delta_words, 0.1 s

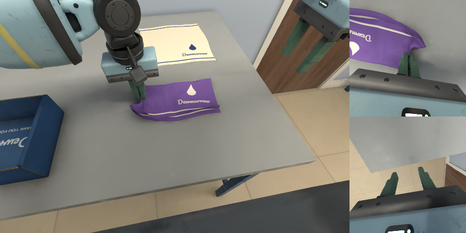R 269 222 306, 0 100 0, -17 -1 99, 51. L -92 324 289, 3 100 -1, -98 3 -17, 3. Base. Head -10 56. Camera 365, 0 83 56, 100 0 0

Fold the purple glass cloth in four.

R right 0 L right 5 up 9 away 1 tipnear 1 tipleft 1 close 1 B500500500
